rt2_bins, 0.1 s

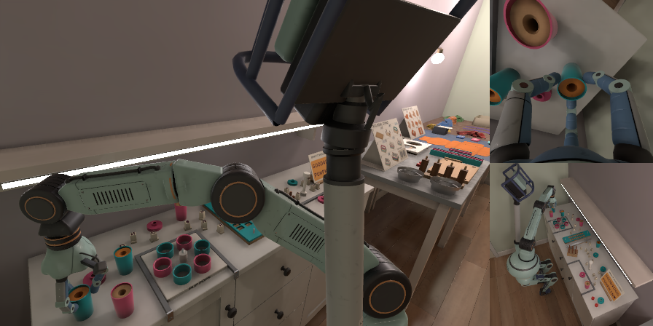R 385 520 67, 0 1 -100, 2 100 1, 42, tips 0 -28 148, 25 15 147, -26 15 147. Base. Camera -148 510 573, 70 -61 -38, -64 -76 5

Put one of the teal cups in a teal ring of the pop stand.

0 128 128 128 128 128 128 211 128 131 127 124 126 126 132 126 126 128 128 128
